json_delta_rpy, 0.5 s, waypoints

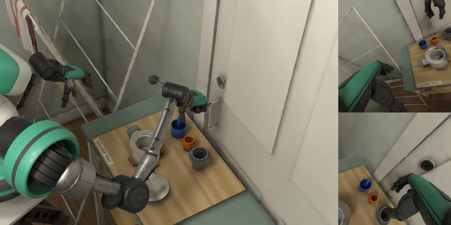R 575 -245 234, 0 0 -100, 100 1 0, 45, tips 15 16 124, 24 75 126, 7 77 125, -10 40 66, -21 39 60. L 360 57 291, 0 0 -100, -100 0 0, 96, tips 15 12 123, 21 -106 124, 4 -106 125, -13 -107 122, -28 -104 102. Base. Camera -467 -970 1621, 53 41 -74, 64 -77 3

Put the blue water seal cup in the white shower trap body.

{"right": {"position": {"x": 58.4, "y": 76.7, "z": -73.3}, "rotation": {"roll": 0.1, "pitch": -0.6, "yaw": 0.6}, "grip": 0.28, "thumb": {"thumb_x": 0.0, "thumb_y": 9.9, "thumb_z": -0.9}, "index": {"index_x": 0.0, "index_y": -8.3, "index_z": -1.0}, "middle": {"middle_x": -0.1, "middle_y": -9.3, "middle_z": -1.0}, "ring": {"ring_x": -0.1, "ring_y": 0.2, "ring_z": -0.1}, "little": {"little_x": -0.4, "little_y": -0.6, "little_z": 0.7}}, "left": {"position": {"x": 0.0, "y": 0.1, "z": 0.0}}}
